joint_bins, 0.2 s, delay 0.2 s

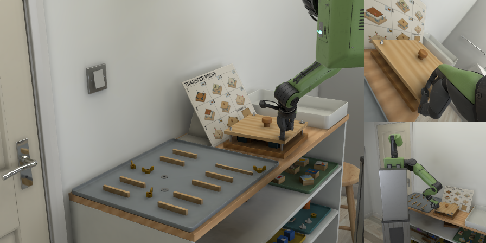R joints -50 41 118 -90 136, 107 -428 73, 0 -1 -100, -32 -95 1, 10, tips 18 29 106, 18 64 108, 6 43 66, -10 41 59. Torso joints 910. Base. Camera 631 1408 766, -8 -95 -31, -100 9 -2

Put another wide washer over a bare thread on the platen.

125 131 133 125 129 46 128 127 128 128 130 128 128 128 130 128 128 130 128 128 128 128
